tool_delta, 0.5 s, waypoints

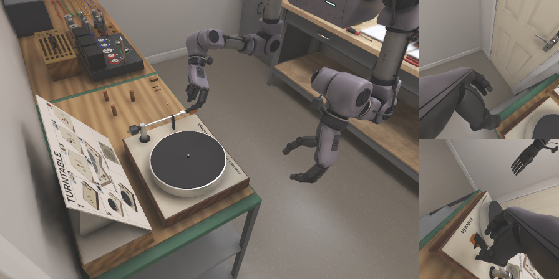R -41 670 839, -40 88 -25, 49 -3 -87, 32, tips 15 23 124, 23 70 125, 5 71 125, -11 40 66, -27 38 59. L 236 556 454, -59 78 19, -28 -43 86, 52, tips 15 -13 124, 24 -81 125, 5 -81 125, -14 -81 122, -35 -80 110. Base. Camera 1697, 3 72 69, 100 -4 0

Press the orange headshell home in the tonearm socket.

R553479492500500500501t500500500i500500500m500500500r500500500l500500500 L500500500500500500499t500500500i500500500m500500500r500499500l500500500 B500500500
